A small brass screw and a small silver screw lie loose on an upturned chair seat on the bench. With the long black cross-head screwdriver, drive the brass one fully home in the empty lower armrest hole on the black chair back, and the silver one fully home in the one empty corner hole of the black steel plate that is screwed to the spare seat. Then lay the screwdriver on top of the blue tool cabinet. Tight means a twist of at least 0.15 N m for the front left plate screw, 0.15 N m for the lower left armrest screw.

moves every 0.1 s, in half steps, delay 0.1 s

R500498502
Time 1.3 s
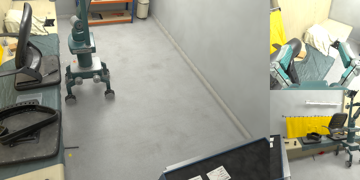C548 R300668683424507564563486576070

B495500500
B482499500
B466497500
B454496500
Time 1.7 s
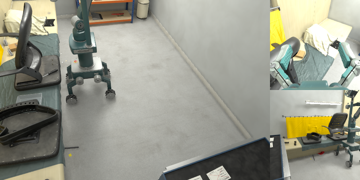C548 R304669684424507564563485576070

B452496500
B460496500
B474498500
hold
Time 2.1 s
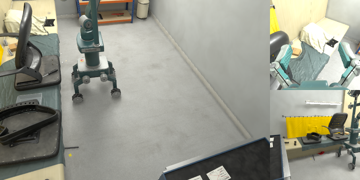C548 R323668691423507564563486577070

hold
R498498498
hold
hold
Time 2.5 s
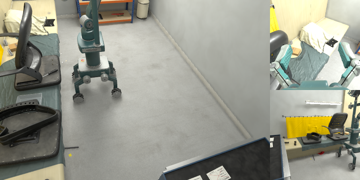C548 R322668690424507564563485576070

hold
R484518498490504503500
R465544493478508505500
R446572491467512508500
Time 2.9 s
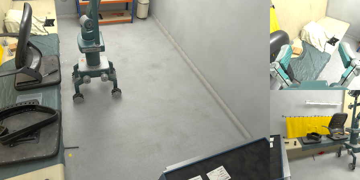C548 R319673690425510566565492575070

R438592490457516512500
R436606492453520514500
R441612494452522516500
R449614497450524517500
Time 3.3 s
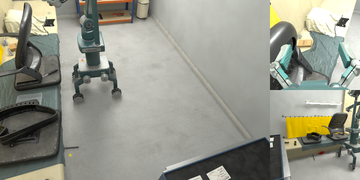C548 R306696688433525570574523563070

R455614494448524519500
R462618489448526519500
R470618486448528519500
R477620479448530521500
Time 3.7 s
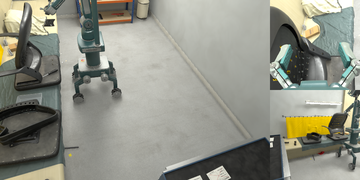C548 R297719686441541569578550538070

R482618472448532521500
R485618466446534521500
R487616459445536523500
R490614455443540524500
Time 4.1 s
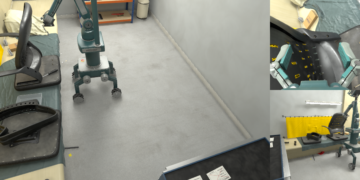C548 R293749678450560562571570489070

R494614452440546522500
R498612452442550522500
R502614453444556521500
R506614457446562519500
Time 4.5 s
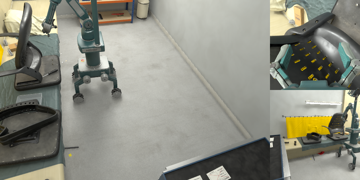C548 R292771668459575552549566443070

R509612462448568519500
R511602472452574518500
R509590479456580520460
R508578485460582519460
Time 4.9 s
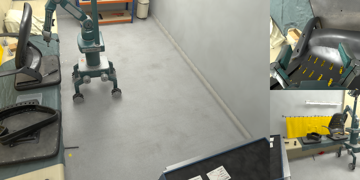C548 R293796661471587540500542409070

R505572489464584519460
R501570492466586519465
R499572494468586518500
R497582494472586516500
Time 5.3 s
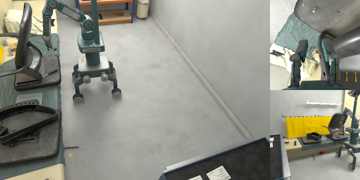C548 R294813658482593531440514422026

R496598497476582513500
R496610499485564506500
R496614501492544501500
R488596498496522499500
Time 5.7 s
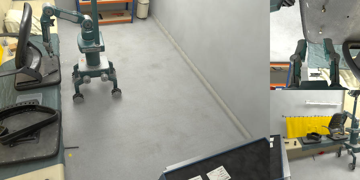C548 R293835657491596525407501463026

R477568495
R479544495
R487528496498498502500
R494514499
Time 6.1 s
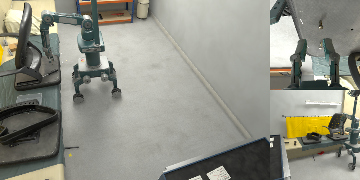C548 R289850656493597525405501469026

R498502500
hold
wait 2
R500496502
R500494502
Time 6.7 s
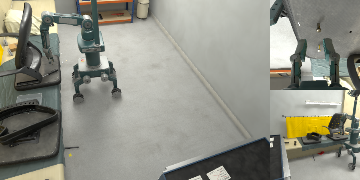C548 R289851656492597524405500468026

hold
hold
hold
R497512508
R490528517
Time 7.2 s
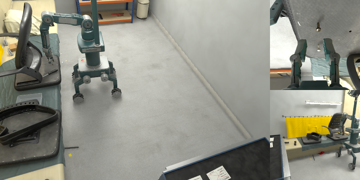C548 R289851656492597524405500468026

R487538522
R486540520
R490534517
R492526513502500500500
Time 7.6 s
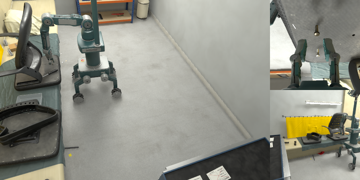C548 R286859659492597524405500468026

R495520509
R499514504
R500510502
R500506502
